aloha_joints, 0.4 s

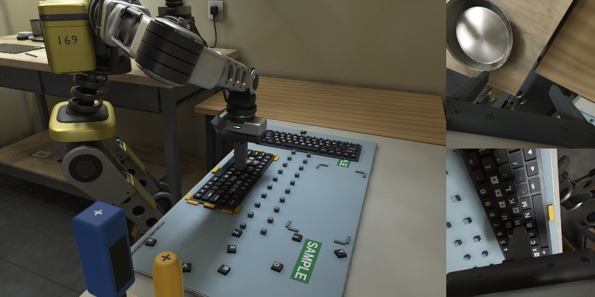R joints 76 84 -104 129 -110 70 3, 290 -328 34, 0 0 -100, -72 70 0, 0. L joints 130 87 -112 135 -75 101 -70, 279 316 236, 0 0 -100, 87 -50 0, 110. Torso joints 372. Base. Camera -3 -1070 452, 29 86 -43, 95 -32 0
[2.270, 1.511, -1.948, 2.362, -1.311, 1.769, -1.222, 1.00, 1.326, 1.465, -1.814, 2.248, -1.913, 1.215, 0.051, 0.00, 0.372, 0.000, 0.000, 0.000]

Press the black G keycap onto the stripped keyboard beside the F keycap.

[2.269, 1.507, -1.948, 2.360, -1.309, 1.768, -1.220, 1.00, 1.305, 1.452, -1.825, 2.232, -1.933, 1.190, 0.057, 0.00, 0.372, 0.000, 0.000, 0.000]
